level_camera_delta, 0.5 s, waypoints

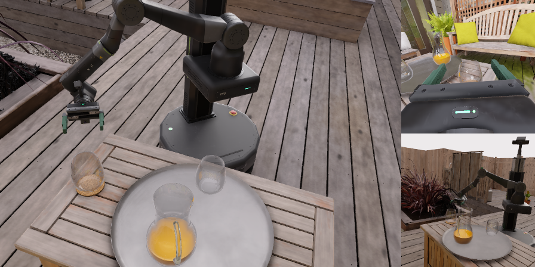R -347 736 846, 25 0 -97, -97 -1 -25, 110. Camera 1362, 5 65 76, 100 -8 0

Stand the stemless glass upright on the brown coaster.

R499495503500500500500
